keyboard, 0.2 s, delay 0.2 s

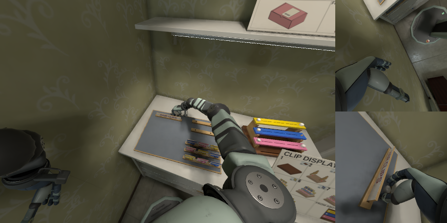R 72 693 600, -1 100 1, -87 -1 50, 31, tips 13 17 105, 20 61 106, 6 61 105, -8 34 55. L -316 380 1, -9 55 -83, 27 -79 -55, 81, tips 13 10 103, 18 -89 104, 3 -90 105, -11 -90 102. Base. Head -26 47. Camera 717, 0 73 68, 100 0 0

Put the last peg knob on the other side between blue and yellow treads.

R> x13 thumb 0 4 0 index 0 -4 0 middle 0 -4 0
